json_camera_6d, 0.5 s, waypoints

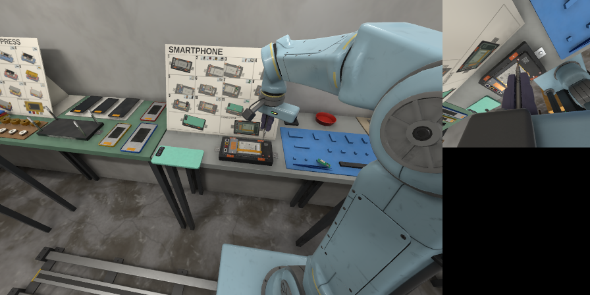R 139 -70 525, 1 69 72, 81 42 -41, 7. Base. Head 8 46. Camera 427, 0 -70 -72
{"arm": {"position": [0.139, -0.070, 0.525], "rotation": [0.589, -0.592, 0.551, 0.808, 0.419, -0.414], "gripper": 0.007}, "base": [0.000, 0.000, 0.000], "head": [0.141, 0.802]}

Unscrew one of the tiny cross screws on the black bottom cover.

{"arm": {"position": [0.140, -0.064, 0.526], "rotation": [-0.350, -0.674, 0.650, 0.937, -0.255, 0.240], "gripper": 0.000}, "base": [0.000, 0.000, 0.000], "head": [0.140, 0.802]}
